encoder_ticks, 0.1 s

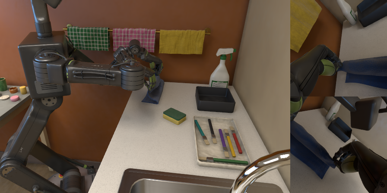R joints 87 26 -90 117 43 -104 104, 489 -82 1004, 15 -5 -99, 93 -33 16, 0, tips 18 46 122, 27 56 126, 4 54 124, -12 50 122, -27 52 109. L joints 43 -2 -23 98 -8 -96 18, 594 86 1003, 17 11 -98, -99 2 -17, 0, tips 12 -56 117, 19 -49 123, 1 -57 125, -12 -51 122, -27 -53 109. Torso joints 441. Base. Camera 175 -1070 1483, 25 85 -46, 96 -28 0
3042,2347,1020,3376,2532,862,3234,0,18,46,122,27,56,126,4,54,124,-12,50,122,-27,52,109,2536,2022,1786,3160,1961,955,2249,0,12,-56,117,19,-49,123,1,-57,125,-12,-51,122,-27,-53,109,441,0,0,2048

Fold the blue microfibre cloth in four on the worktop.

3042,2347,1020,3376,2532,863,3233,0,21,75,105,19,36,116,5,45,120,-12,50,122,-27,52,109,2537,2022,1786,3158,1961,956,2249,0,19,-74,106,20,-36,117,4,-46,120,-12,-51,122,-27,-53,109,441,-1,0,2048
